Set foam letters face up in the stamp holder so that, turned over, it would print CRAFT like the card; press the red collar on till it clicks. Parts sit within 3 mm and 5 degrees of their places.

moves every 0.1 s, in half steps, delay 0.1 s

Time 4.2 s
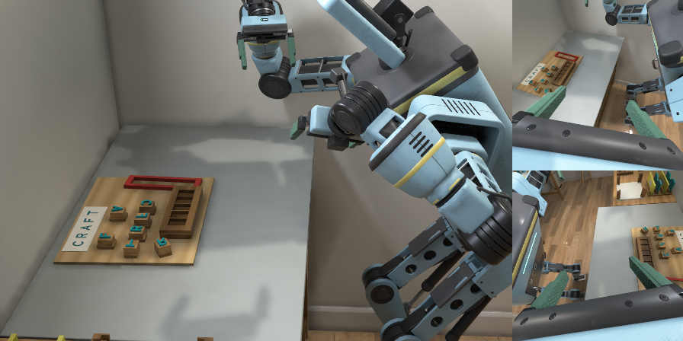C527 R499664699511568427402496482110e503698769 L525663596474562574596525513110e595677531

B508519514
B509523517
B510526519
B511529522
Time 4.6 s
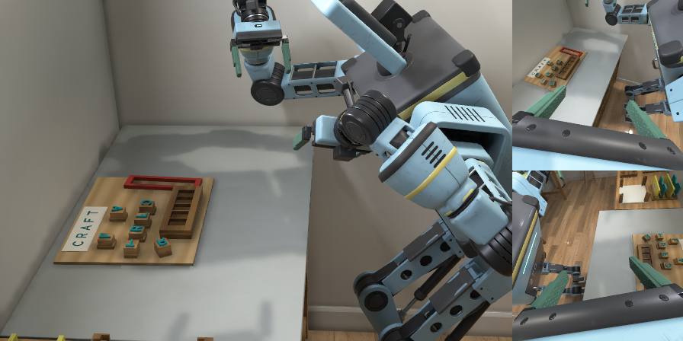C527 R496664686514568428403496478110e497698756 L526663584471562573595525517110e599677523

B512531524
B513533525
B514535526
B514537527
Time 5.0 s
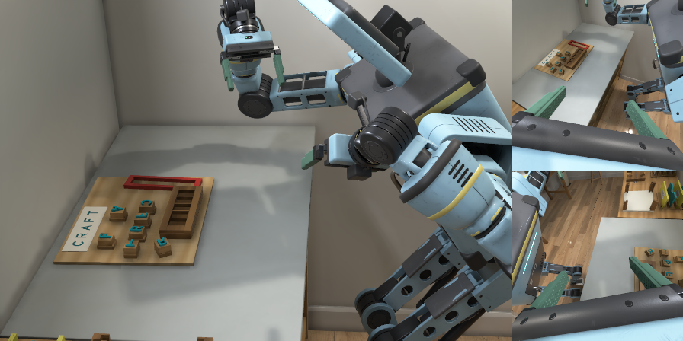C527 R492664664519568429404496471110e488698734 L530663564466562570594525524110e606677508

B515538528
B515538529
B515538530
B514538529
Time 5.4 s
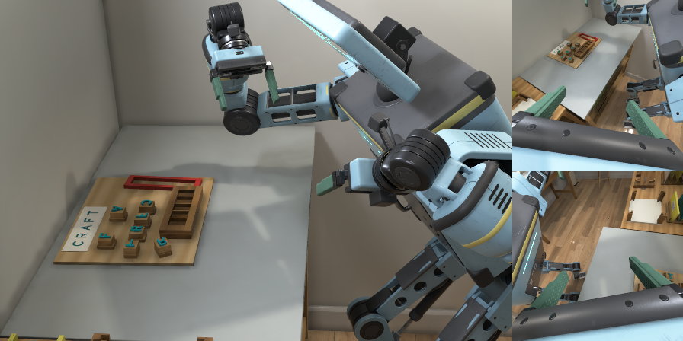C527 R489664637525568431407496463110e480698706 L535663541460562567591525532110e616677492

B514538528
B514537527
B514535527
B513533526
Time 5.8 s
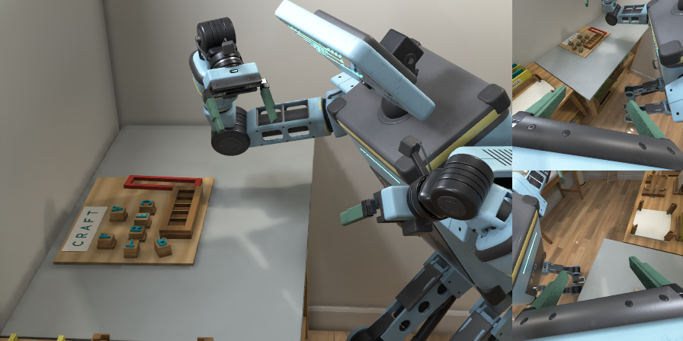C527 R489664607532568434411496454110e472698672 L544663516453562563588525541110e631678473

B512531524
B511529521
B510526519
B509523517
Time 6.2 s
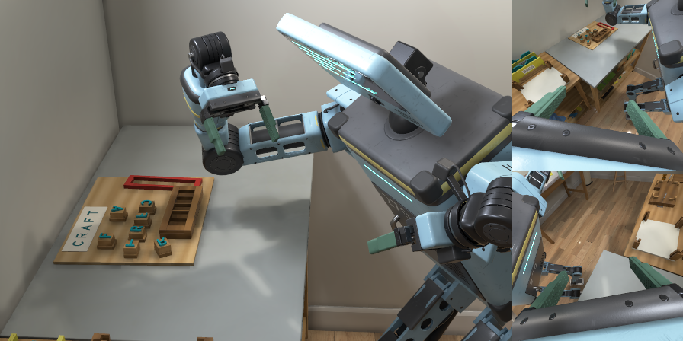C527 R491664585536568436415496448110e470698649 L552663498449562560585525547110e642678462

B508520515
B507516512
B505512509
B503508506
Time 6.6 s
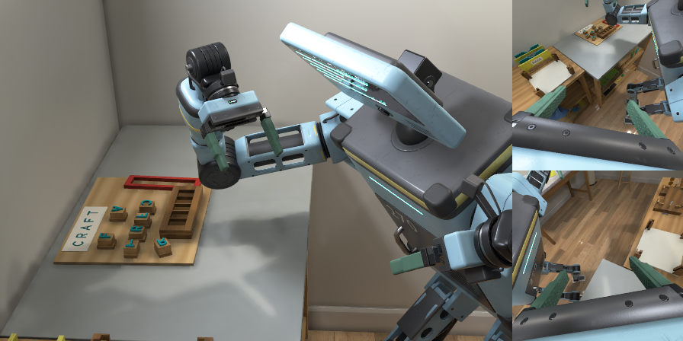C527 R492664572539568438417496444110e469698637 L558664487447562557583525550110e648678456

B502504503
hold
hold
hold
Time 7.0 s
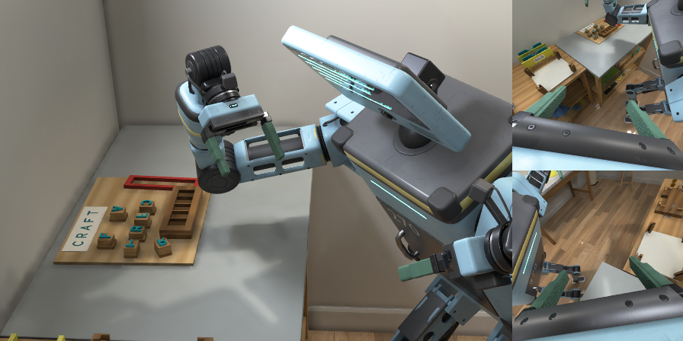C527 R493664569539568438418496444110e469698635 L559663485446562557582525551110e648678455

hold
hold
hold
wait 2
R496498498498502501500
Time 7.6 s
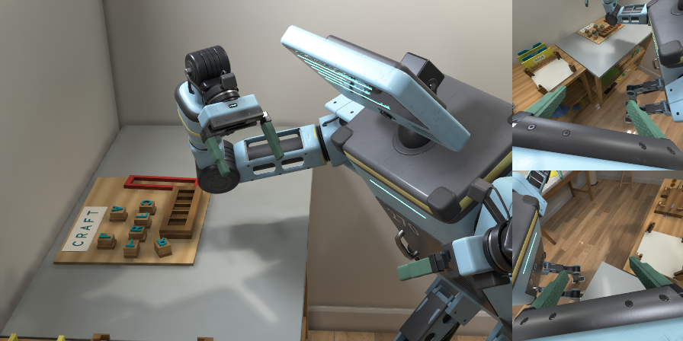C527 R493664569539568438417496444110e469698635 L559663485446562557582525551110e648677455

R491496495494502502500
R485494491491504505500e500502510
R477494487489508506500e499500516
R469490486486510508500e499500518
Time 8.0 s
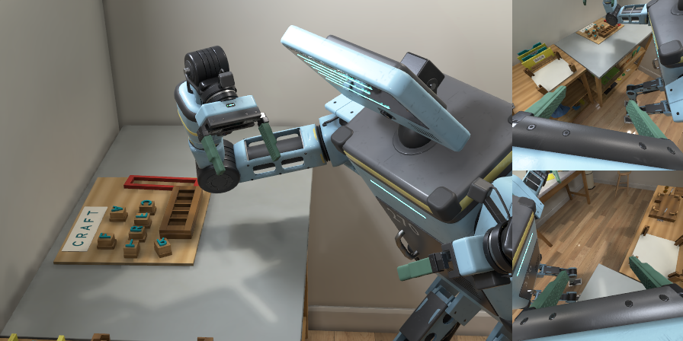C527 R490663568536566434416492446110e469698636 L559663485446562557582525551110e648677455

R459488484481510512500e500502523
R451484483477512516500e501502527
R442480484475516520500e501502530
R435478488476518524500e501502530
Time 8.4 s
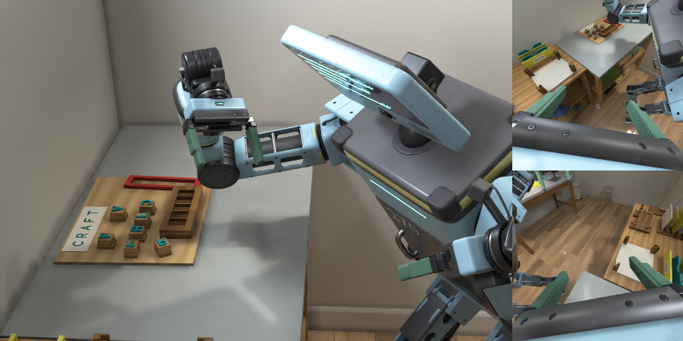C527 R481660564524558422414476456110e469698641 L559663485446562557582525551110e648677455

R424474491474520528500e503502536
R416470497473524534500e504502545
R409468507472526539500e507504548
R405464518473528544500e508506549
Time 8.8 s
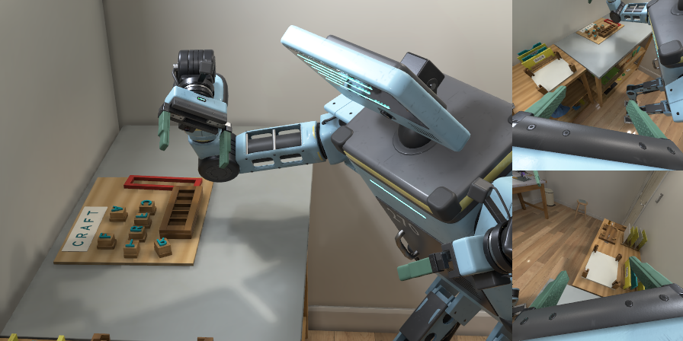C527 R461653563495541409419445480110e469698651 L559663485446562557582525551110e648678455

R402460531476530547500e511506553
R402456543479532552500e513506556
R406450555481534558500e517506558
R415446566484534561500e521506562
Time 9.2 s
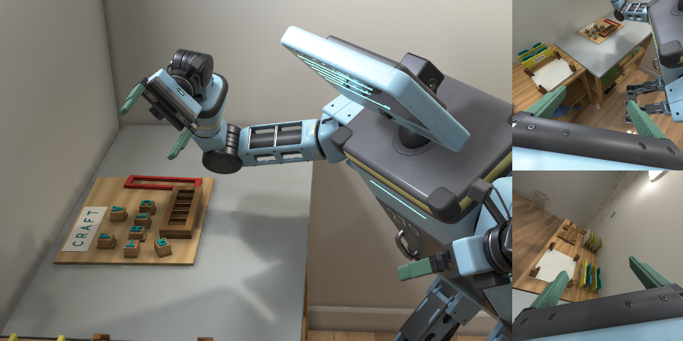C527 R440644572462516409445417508110e472699663 L559663485446562557582525551110e648677455

R427440575488534565500e522502561
R442436581494536571500e526500566
R458432586501538576500e528498562
R475430585506536579500e531494562
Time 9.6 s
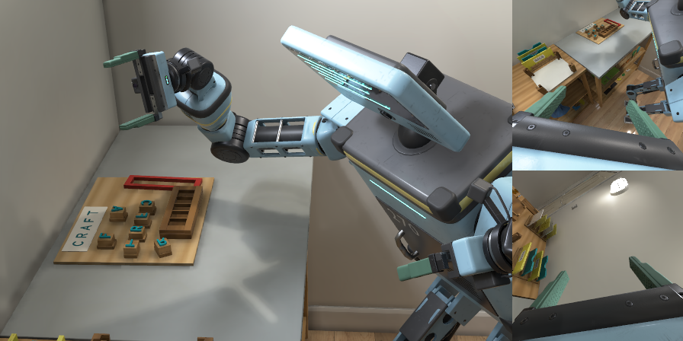C527 R427632587441488420491403521110e476699673 L559663485446562557582525551110e648678455

R496430579512536584500e534490563
R515430572519536586500e535484561
R534434563526534589500e538480559
R548444549533534591500e542474561
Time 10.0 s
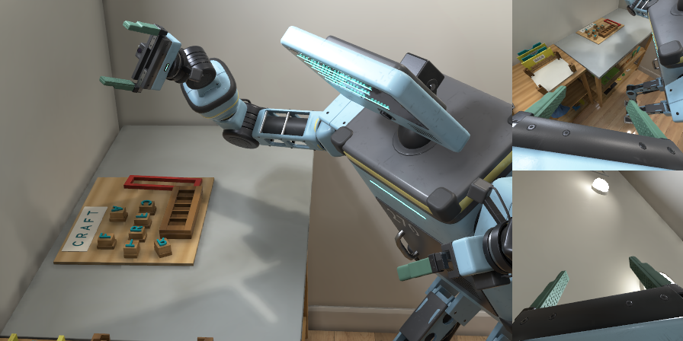C527 R427617603439456434555417504110e483697687 L559663485446562557582525551110e648678455

R558456536540536593500e543468555
R560474522547536593500e545464554
R557490509553534588500
R549512497557532580500
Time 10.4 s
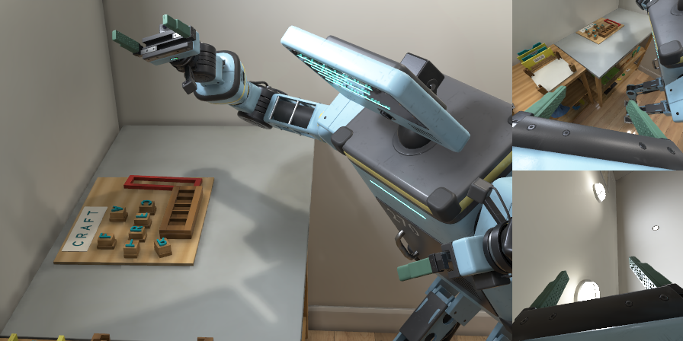C527 R441610610461442428591486462110e495687703 L559664485446562557582524551110e648678455

R544526488560528577500
R534544479567524572500
R526560478570520567500
R518576478576518565500e544436521
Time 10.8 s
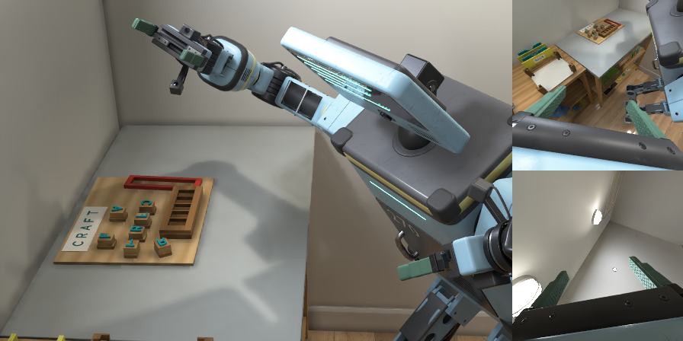C527 R448616607473459413576547455110e502679708 L559663485446562557582525551110e649677455

R509588485580514560500e550418522
R504604489587510559500e547418514
R497604502583508552500e535432503
R489594519578506545500e530440499
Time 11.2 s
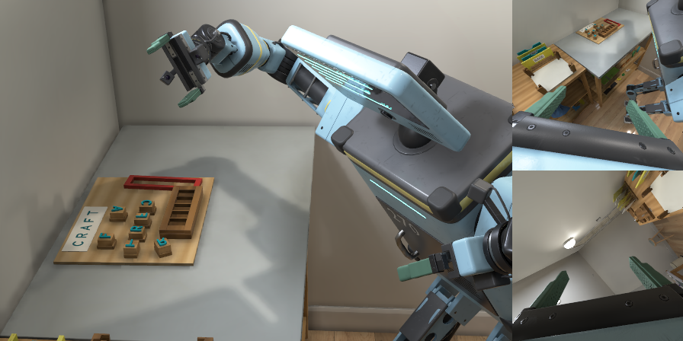C527 R450636606474503404541591492110e511665712 L559664485446562557582525551110e648678455

R483592531578504538500e526440495
R479584542577504534500e524438489
R477574551576502529500e522442486
R476564560572502525500e518446484
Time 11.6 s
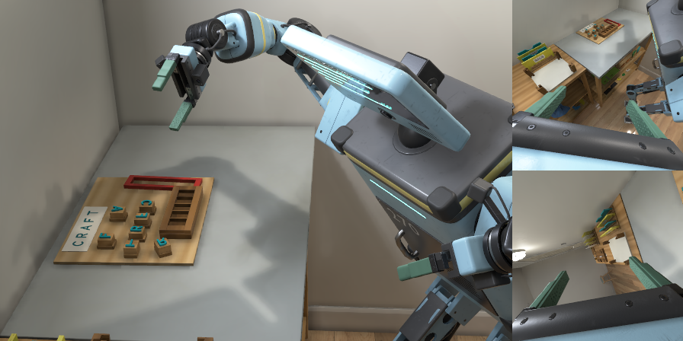C527 R446656613464547420513588546110e517652711 L559664485446562557582525551110e648677455

R476552564570502521500e516448482
R479538567566502520500e515452481
R480528566561502516500e512456480
R481518563555504513500e511458479
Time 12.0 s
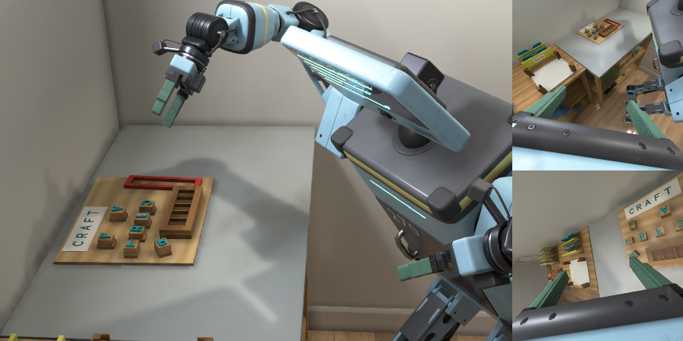C527 R440667630452576456501551586110e521639706 L559663485446562557582525551110e648677455

R483510559550504512500e510464480
R488504553545502508500e508470481
R490498546539502508500e506472482
R491496540533502507500e505476484
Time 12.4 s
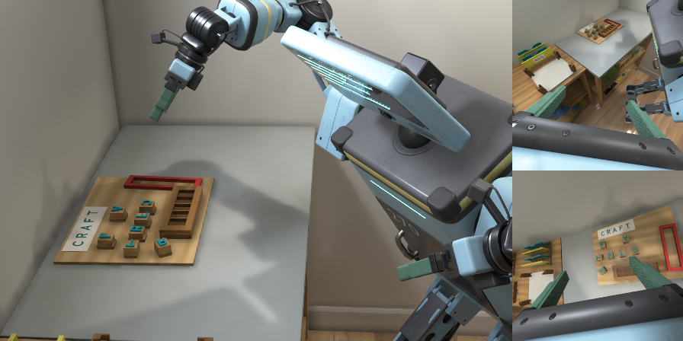C527 R437668640446582482500522598110e522634703 L559663485446562557582525551110e648677455

R493494533526502505500e503482488
R494494525521502504500e501486489
R495494516515502503500e501488492
R499496511508502501500e501494494
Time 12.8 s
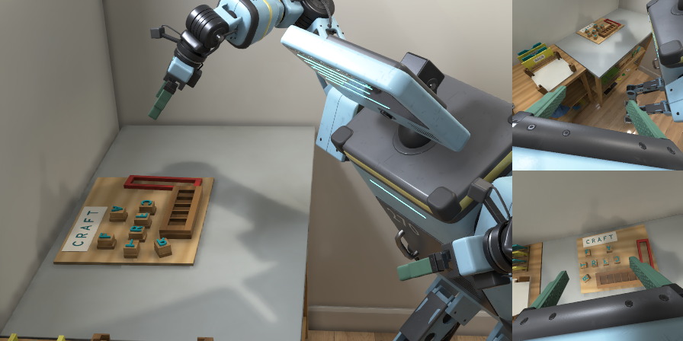C527 R436666647443582498501503600110e523630700 L559663485446562557582525551110e648677455

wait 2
R500500500500500500500
hold
R500500500500500500460
R495516504500496500460
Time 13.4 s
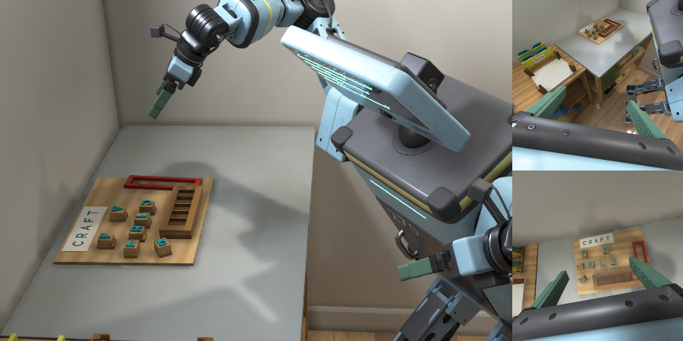C527 R436666648443582501502500600110e523629700 L559663485446562557582525551110e648677455

R489538509502490499460
R485556514500478497460
R484564518499462496472
R484566518501452494500
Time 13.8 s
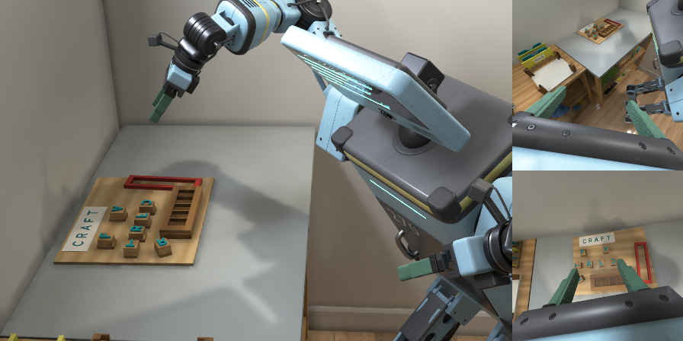C527 R434673650444583496493500600062e522635703 L559663485446562557582525551110e648677455

R482566516502448496500
R484564515504448495500
R484564515504448495500
R484564515504448495500
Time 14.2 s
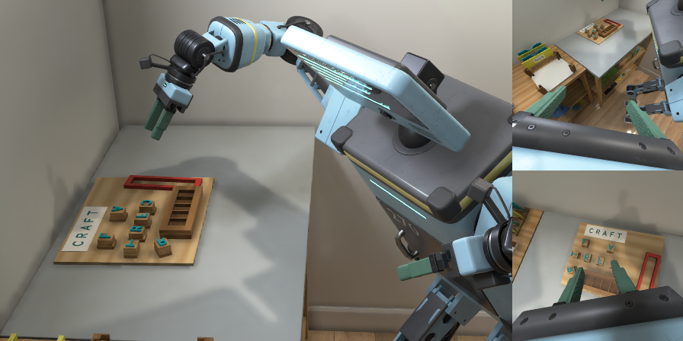C527 R430689653454585474452500588048e516656712 L559663485446562557582525551110e648678455

R482566516505448496500
R482566516505448496500
R484564515505448496500
R484564515505448496500
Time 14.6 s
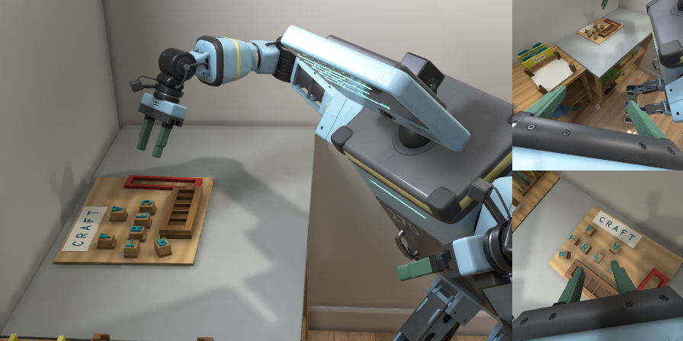C527 R426702656468587463425501566048e512665712 L559663485446562557582525551110e648678455

R485566517506448498500
R485568517507448499500
R485566514507448499500
R489568511506456498500
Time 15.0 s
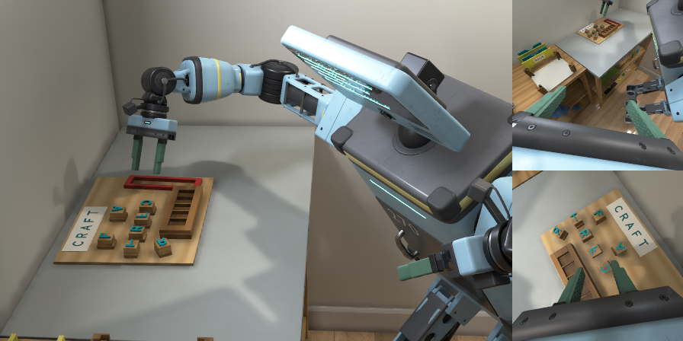C527 R423716659486589457405501532048e503680709 L559663485446562557582525551110e648678455

R489570509504468499500
R492554506503482500500
R496532505503494500500
R500512503
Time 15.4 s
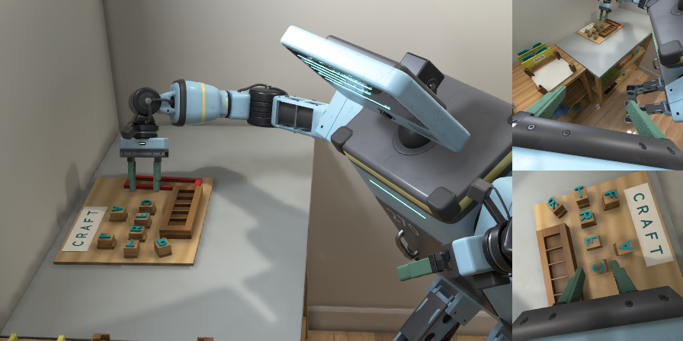C527 R421731661499590457400501506048e496692703 L559663485446562557582525551110e648677455

hold
hold
hold
hold
R502522496500498500500
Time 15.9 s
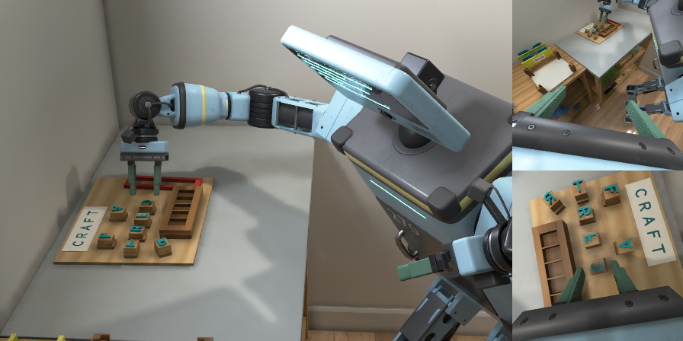C527 R421732661498591458400501507048e496692703 L559663485446562557582525551110e648677455

R504540492503496500500
R502538493
R500522497
R500510500
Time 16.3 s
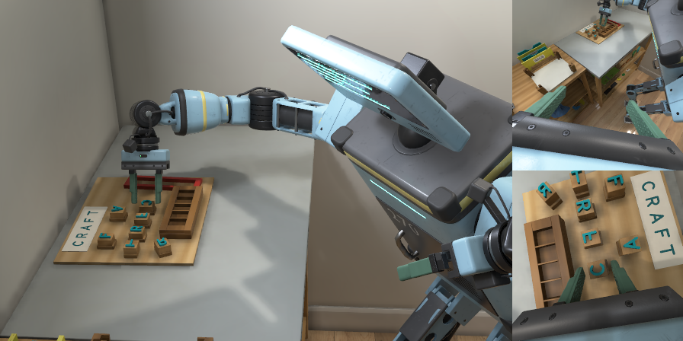C527 R421738660499591459400501505048e497694703 L559663485446562557582525551110e648677455

hold
R500500500
R500500500500500500476
hold
